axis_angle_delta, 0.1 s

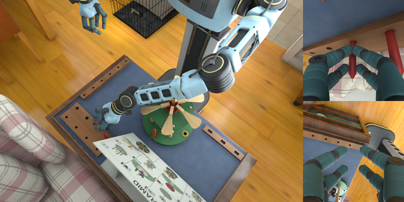R 392 -270 242, -4 11 -99, -96 -29 0, 19, tips 19 -17 131, 19 18 131, -19 17 131, -19 -18 131. L 654 -10 70, 58 -33 -74, 50 87 0, 0, tips 18 5 131, 19 -8 131, -19 -15 131, -19 12 131. Base. Camera 727 330 884, -34 -28 -90, -68 73 3

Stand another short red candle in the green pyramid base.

right position: 0.0 0.0 0.0; gripper: 1.9; thumb: 0.0 0.0 0.0; index: 0.0 0.0 0.0; middle: 0.0 0.0 0.0; ring: 0.0 0.0 0.0
left position: 0.0 0.0 0.1; thumb: 0.0 -0.3 -0.1; index: 0.0 0.4 -0.2; middle: 0.0 0.4 -0.2; ring: 0.0 -0.4 -0.1
base: 0.0 0.0 0.0
